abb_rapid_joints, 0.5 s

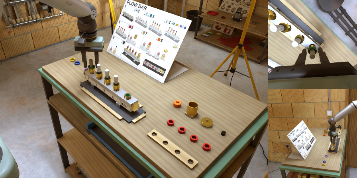R joints -7 29 9 96 -5 56 -29, 558 126 133, 0 0 -100, -73 69 0, 38. Torso joints 542. Base. Camera 84 -653 668, 55 59 -59, 74 -67 2
MoveAbsJ [-7.0,28.7,9.0,95.8,-5.3,56.0,-28.8], vmax, fine, tool0;
g_MoveTo 38.0;
Set_torso [542.0];
Set_base [0.0,0.0,0.0];

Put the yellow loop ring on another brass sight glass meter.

MoveAbsJ [-10.4,28.0,9.9,87.4,-5.2,65.1,-25.2], vmax, fine, tool0;
g_MoveTo 42.1;
Set_base [0.0,0.1,0.0];
